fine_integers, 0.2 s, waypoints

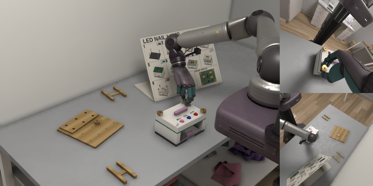R 470 -123 112, 1 0 -100, -94 35 0, 22, tips 16 28 124, 24 65 126, 6 65 125, -10 42 56, -22 42 51. Base. Camera -356 961 891, 62 -61 -49, -69 -73 3
47003,-12282,11176,-17896,25759,-33,2154,1554,2803,12430,2419,6456,12573,601,6459,12459,-970,4247,5588,-2201,4175,5069,0,0,0

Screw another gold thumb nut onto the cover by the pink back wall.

47003,-12282,11376,-28360,13510,-71,2578,1522,2683,12410,2410,6743,12567,604,6649,12462,-970,4147,5988,-2201,4076,5369,0,29,1
